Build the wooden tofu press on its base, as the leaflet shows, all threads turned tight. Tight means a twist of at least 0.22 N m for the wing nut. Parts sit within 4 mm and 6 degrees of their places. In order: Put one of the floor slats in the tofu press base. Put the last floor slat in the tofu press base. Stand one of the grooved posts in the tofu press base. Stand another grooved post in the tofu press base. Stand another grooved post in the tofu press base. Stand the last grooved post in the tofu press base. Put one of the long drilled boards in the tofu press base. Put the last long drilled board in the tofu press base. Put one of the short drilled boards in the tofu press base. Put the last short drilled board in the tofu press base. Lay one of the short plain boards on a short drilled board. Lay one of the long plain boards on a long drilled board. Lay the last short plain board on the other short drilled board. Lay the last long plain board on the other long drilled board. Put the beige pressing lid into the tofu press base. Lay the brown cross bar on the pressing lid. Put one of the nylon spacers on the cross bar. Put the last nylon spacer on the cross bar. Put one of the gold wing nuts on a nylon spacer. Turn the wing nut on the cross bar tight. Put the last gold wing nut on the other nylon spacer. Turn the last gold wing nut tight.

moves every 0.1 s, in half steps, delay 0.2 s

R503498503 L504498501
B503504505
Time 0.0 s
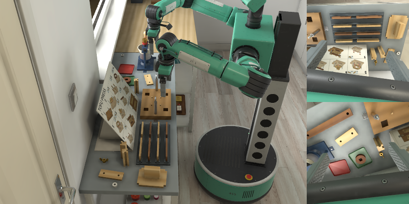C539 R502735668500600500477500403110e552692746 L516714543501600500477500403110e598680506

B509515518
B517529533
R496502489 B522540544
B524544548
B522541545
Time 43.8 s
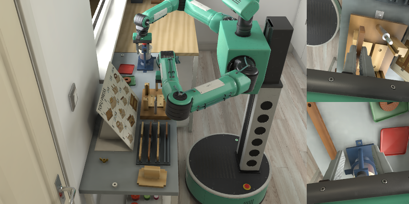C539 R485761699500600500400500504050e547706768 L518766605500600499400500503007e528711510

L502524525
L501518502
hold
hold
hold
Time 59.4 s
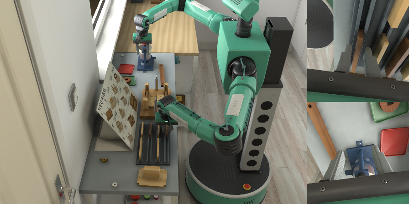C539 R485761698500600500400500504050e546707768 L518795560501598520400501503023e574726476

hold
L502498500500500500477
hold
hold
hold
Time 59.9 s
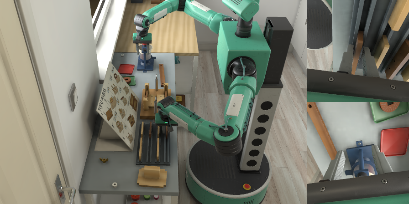C539 R485761698500600500400500504050e546707768 L518796560501598520400501504008e574726476

L502496500
L502482500
L501464504500504500500e496486499
L495438519500520502500e475478509
L489420538500536500500e450480519
L480422557500552500500
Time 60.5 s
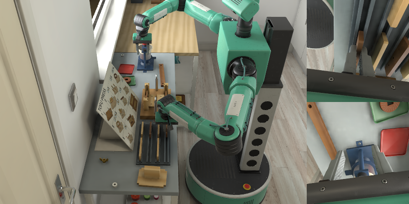C539 R485761698500600500400500504050e546707768 L518793560501598520400500505007e574725476

L475432568500564500500
L474436574500570500500
L476436574500570500500
L477436571500570500500
L475438570500570502500e414472574
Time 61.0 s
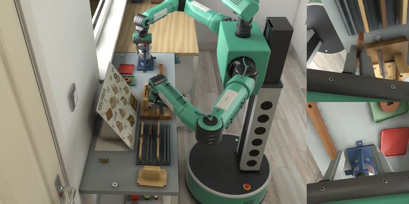C539 R485761698500600500400500504050e546707768 L512773575511598517415501553007e554720486

L475440570501568502500e422472576
L475448570502568500500e427472583
L474470568500568500500
L474498564500566502500
L483540547501546502500
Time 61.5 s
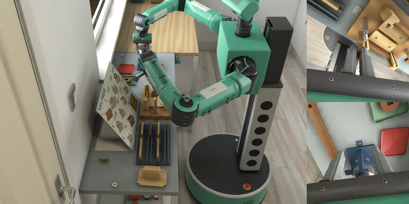C539 R485761698500600500400500504050e546707768 L505757594520598506466501594007e531713506

L492572525502526500500
L498568508
L500544500500502500500
L502520499e500504500
L502506499500500502500
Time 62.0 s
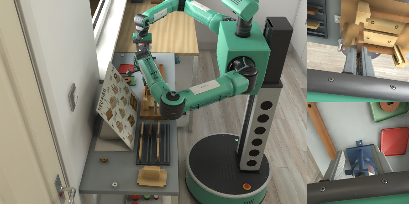C539 R485761699500600500400500504050e546707768 L500767605521598499503501600007e522719519

L502498499
hold
hold
hold
L502498499
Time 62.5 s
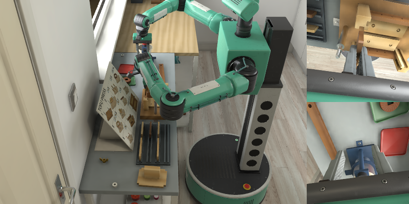C539 R485761699500600500400500504050e546707768 L500770605520598498503501600007e522719519

L503498497
hold
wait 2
L501506502500500498500
L500514502
L500518500
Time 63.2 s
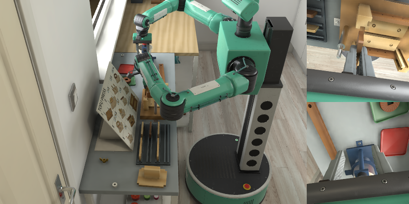C539 R485761699500600500400500504050e546707768 L500770605520598498503501600007e522719519

L502520500
L502534499
L502550499
L500562498
L502564499
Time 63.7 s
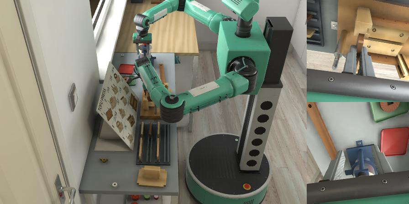C539 R485761699500600500400500504050e546707768 L500778605521598498503501600007e522722519

L502552499e499520506
L502532499
L502514499
hold
hold
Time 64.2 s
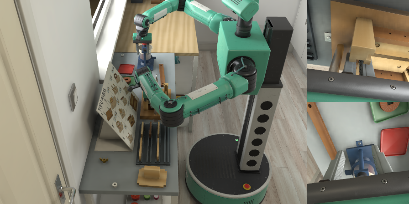C539 R485761699500600500400500504050e546707768 L500792605521598499503501600007e522729519

L502500499500500500511
hold
hold
hold
L500494500
L500478500
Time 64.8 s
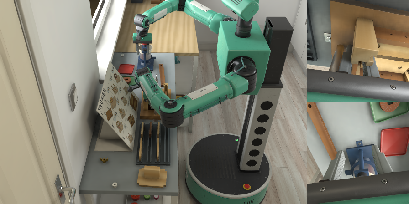C539 R485761699500600500400500504050e546707768 L500792605521598499504501600018e522729519

L502456499
L502424499
L502394499
Re497502497 L501376494500494500500e500440498
L501380486500484500500e506442491
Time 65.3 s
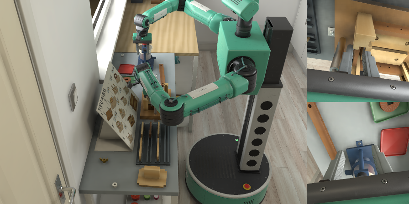C539 R485761698500600500400500504050e546707768 L500783605521598499503501600018e522725519

L501420461500462500500e525464463
L501470436500438500505e543490438
L500514424500426498500e554510429
L498542423500424498500e561520426
L497558425500424500500e564524431
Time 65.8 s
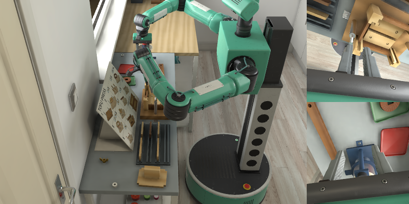C539 R485761699500600500400500504050e546707768 L500759597520598505475501597023e528714510

L497562425500424500500
L497562425500426500500
L496562423500426500500
L495560425500428500500
L496554431500432500500
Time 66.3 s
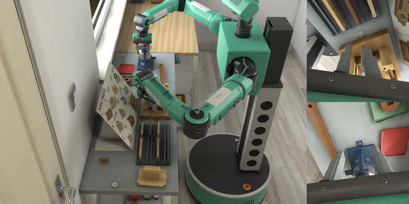C539 R485761698500600500400500504050e546707768 L498774576512598517417500556023e547720491

L498540450500448500500e541506477
L499524469498468500500
L499510485498486500500
L501504496
L502498500500500502500
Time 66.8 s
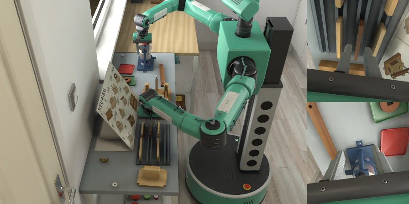C539 R485761698500600500400500504050e546706768 L497787561501598521400500505023e561724482

hold
L502498500500500500500
L502500500
L501516502
L501532502
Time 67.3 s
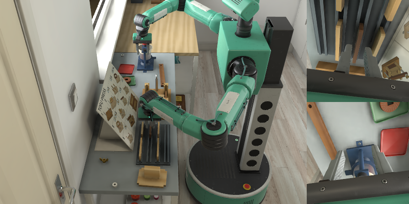C539 R485761698500600500400500504050e546706768 L497787560501598521400500503023e561724481

L502538500
L502534500
L502518500
L502504500498500501500
hold
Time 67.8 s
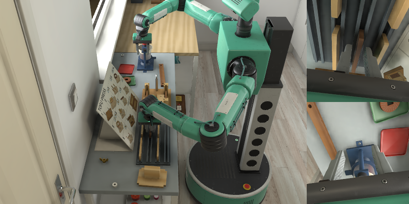C539 R485761698500600500400500504050e546706768 L497795560501598521400500503023e561727482

L502498500500500500500
hold
L502498500500500500477
hold
hold
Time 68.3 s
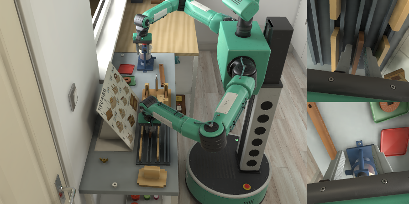C539 R485761698500600500400500504050e546706768 L497796560501598520400500503023e560727482

hold
L502496500
L502480500
L501456502500502500500
L497424514500508500500
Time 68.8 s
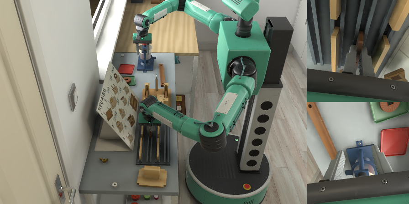C539 R485761698500600500400500504050e546706768 L497795560501598520400500504007e560727482

L491402531500516500500e470470515
L479406561500532500500e435468538
L470428590500548500500e407478560
L464456609500558500500e396484582
L464476617500562500500
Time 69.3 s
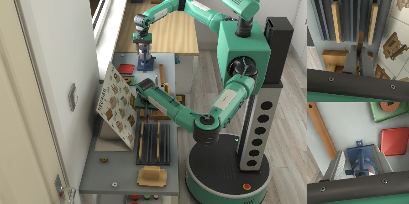C539 R485761698500600500400500504050e546706768 L494774570504598520402500522007e554721486

L475486622500566500500
L489488623502568500500
L507488625502570500500e423498609
L524488623500570500500e432494611
L540488618500568502500e445494608
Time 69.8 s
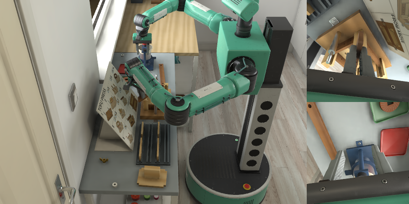C539 R485761698500600500400500504050e546707768 L487769602516598513434501575007e527719511

L549490614502566500500e454494606
L552490609502562500500
L549494598500556500500
L535516562500536500500
L516526527502516500500
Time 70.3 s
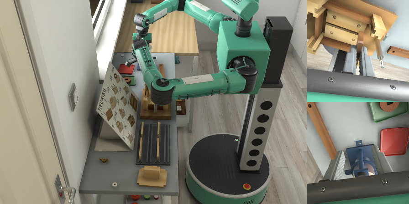C539 R485761699500600500400500504050e546706768 L498766634521598501491501600007e513716541

L505520503
hold
L500500498500500500500
hold
L502498499
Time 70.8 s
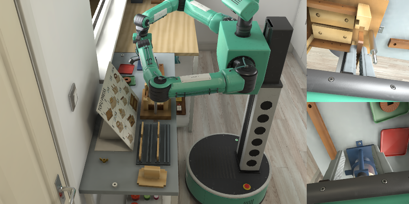C539 R485761698500600500400500504050e546706768 L501770640521598498503501600007e510719550

hold
hold
L501498496
L501498496
L503498497
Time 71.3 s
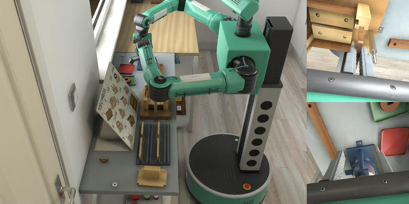C539 R485761699500600500400500504050e546706768 L501771641521598498504501600007e510719551

hold
hold
hold
L500504498500500502500
L498512500
L500516500
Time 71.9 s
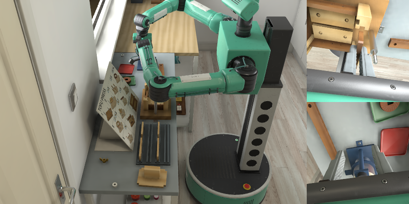C539 R485761699500600500400500504050e546706768 L501771640521598498504501600007e510720550

L502520499
L502536499e500514498
L500554498
L500560498
L503560497
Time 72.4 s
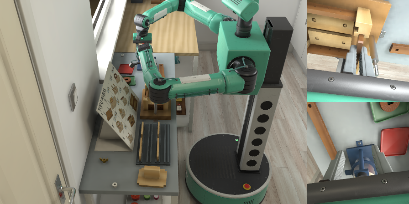C539 R485761699500600500400500504050e546707768 L501779640520598498504501600007e510722551

L503548497
L503532497
L502514499
hold
hold
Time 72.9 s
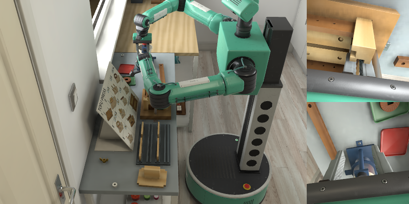C539 R485761699500600500400500504050e546707768 L501791640521598498504501600007e511730551

L500498498500500500511
hold
hold
L502498499
L502490499
L502472499
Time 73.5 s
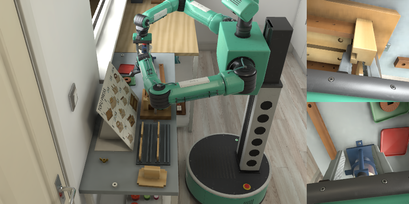C539 R485761699500600500400500504050e546707768 L501792640521598498504502600018e511730551

L500444492501496502500e500470492
L499416479501490502500e502452476
Re497500497 L495412453499474504500
L488428421499454504500
L482456395501440506505
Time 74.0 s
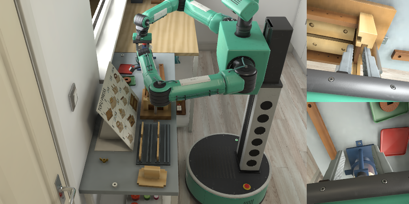C539 R485761699500600500400500504050e546707768 L500780639519598499500501600018e511723548

L481494380498432508500
L480508378496430507500
L479514380494430507500
L479514380492430506500
L480514378493430504500e563500418
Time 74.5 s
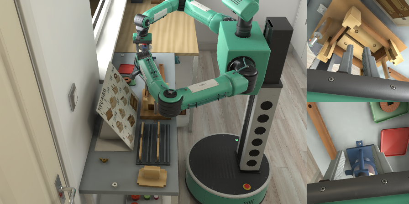C539 R485761698500600500400500504050e546707768 L495772611511599507447500585018e522718520

L480514376493430504500e566498423
L480514376491430504500e563498435
L482524385491436502500
L486542402491444502500
L491550434494462501500
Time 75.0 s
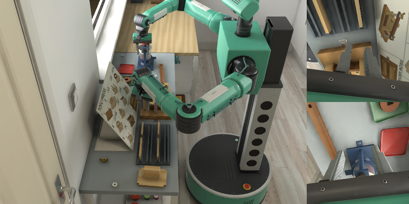C539 R485761698500600500400500504050e546706768 L489776577502600504405500533023e540718497

L497548468496482501500
L499532494
L502512500500500500500
hold
hold
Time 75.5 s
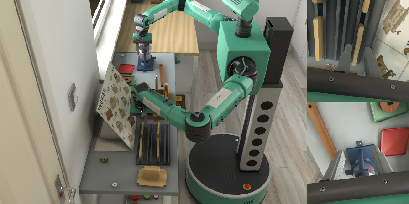C539 R485761698500600500400500504050e546707768 L487788562500600500400500503023e547723491

hold
hold
L501498502
L501498504
L501498504
hold
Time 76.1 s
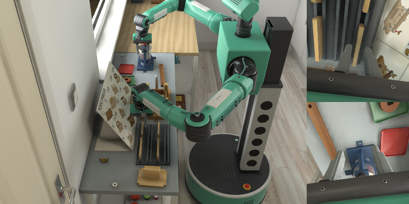C539 R485761698500600500400500504050e546707768 L487788562500600500400500503023e547723491

hold
L502514500
L502530500498500500500
L500536500
L500534500e492508506
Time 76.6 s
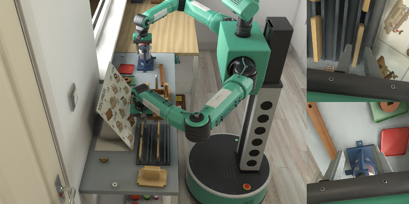C539 R485761698500600500400500504050e546707768 L487790563500600500400500503023e546723491

L502520500
hold
hold
L502498500500500500477
L502498500
hold
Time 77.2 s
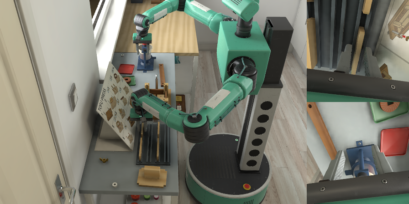C539 R485761698500600500400500504050e546707768 L486796563500600499400500503023e545725492

hold
L502496500
L504482501
L507462504500504500500
L521438517500518500500
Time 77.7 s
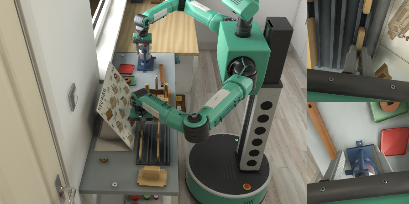C539 R485761698500600500400500504050e546707768 L486796563501600499400501503007e545725492

L540422532500534500500
L560422549500552500500
Re497502497 L574430561500566500500e487470509
L571436566500570500500e479468518
L558436567500572498500
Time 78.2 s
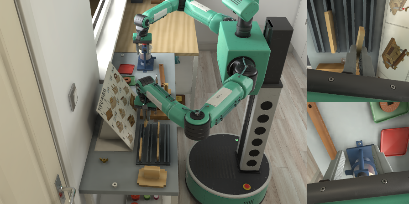C539 R485761698500600500400500504050e546707768 L497778571500600499406500534007e545718492

L541436567500572498500
L523436567500570500500
L504436569500570500500
L488442569500570500500e448470564
L477468569500570500500e450482564
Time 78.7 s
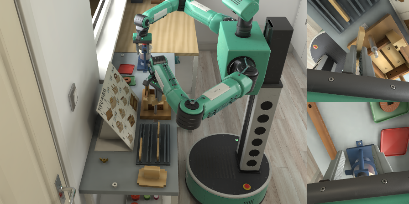C539 R485761698500600500400500504050e546707768 L508762587500600499443501582007e537712500

L474498564502566500500e455504559
L481542545502546500500e467528542
L491572522500524502500e480538522
L499570506500510502500e492534506
L502546500
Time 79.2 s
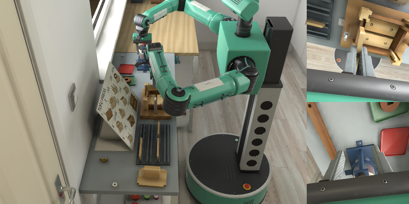C539 R485761699500600500400500504050e546707768 L502758605501600499499501600007e525710515

L502522499502500500500
hold
hold
hold
hold
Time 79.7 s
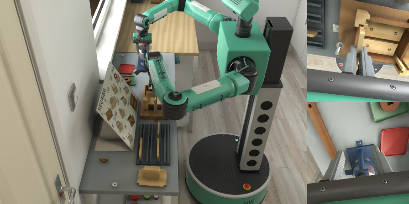C539 R485761699500600500400500504050e546707768 L502770606500600499504501600007e524715516

hold
L502498499
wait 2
L502506499
L504514499500500498500
L504518499
L502520499
L502532499
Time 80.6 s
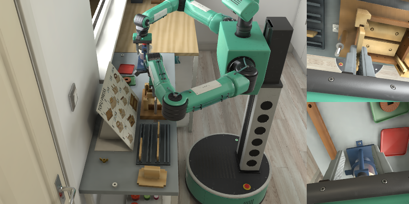C539 R485761699500600500400500504050e546707768 L502772605501600499504501600007e524716515

L502544499
L502542500
L502530500
L502514499
hold
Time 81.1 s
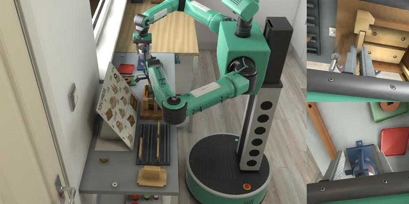C539 R485761698500600500400500504050e546707768 L502782605501600499504501600007e524722515

L502500499
hold
L502500500500500500511
hold
hold
hold
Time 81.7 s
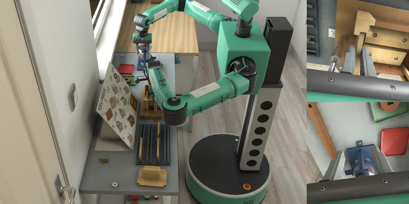C539 R485761699500600500400500504050e546707768 L502783605500600499504501600018e524723515

L502494499
L500482498
L500464498
L502432499e499464504
L503406495500498500500e502450500
L504398474500486500500e514452485
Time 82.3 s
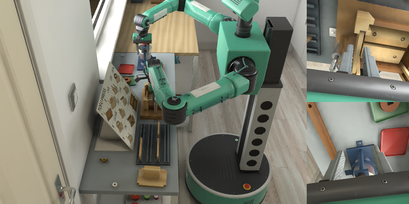C539 R485761698500600500400500504050e546707768 L502779605501600499504501600018e524721515

L504410450500472500505e529460464
L505454417500454500500e549480440
L509502395500442498500e566506423
L509532387500438498500e574522421
L508544391500440500500e580526423
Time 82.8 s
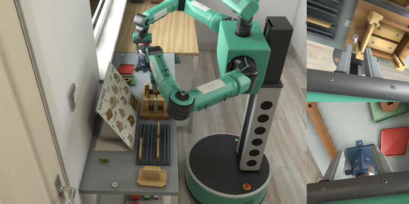C539 R485761699500600500400500504050e546706768 L503758595500600499483501598023e531710506

L509550393500440500500e582524431
L507548393498440500500
L507548393498440500500
L507548393500440502500
L509548393500440502500
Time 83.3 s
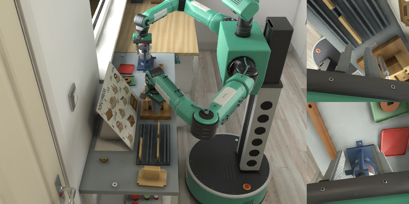C539 R485761698500600500400500504050e546707768 L504769564501600500431500573023e554716486

L509548393498440500500
L508544399498444500500
L505540409500448500500
L504530433500462500500
L503518460498478501500
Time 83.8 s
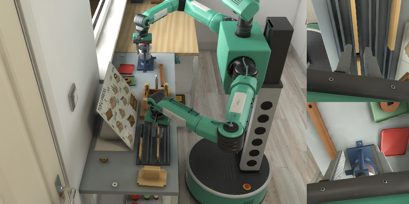C539 R485761698500600500400500504050e546707768 L506783535500600500403500524023e577721475

L502506482498490501500
L503498497500496500500
hold
hold
hold
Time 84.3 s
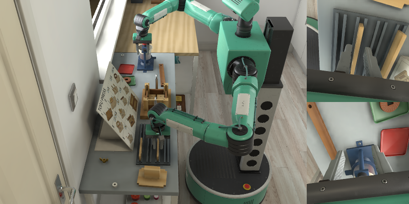C539 R485761698500600500400500504050e546707768 L507788524500600500400500503023e584722473

hold
L501498502
L501498504
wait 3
L502514500
L502530500
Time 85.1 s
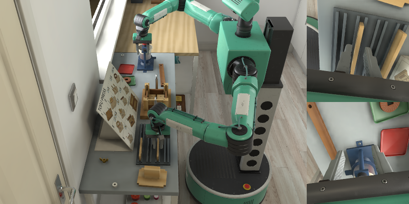C539 R485761698500600500400500504050e546707768 L507788525500600500400500503023e583722473

L502536500
L502532500
L501520502
hold
hold
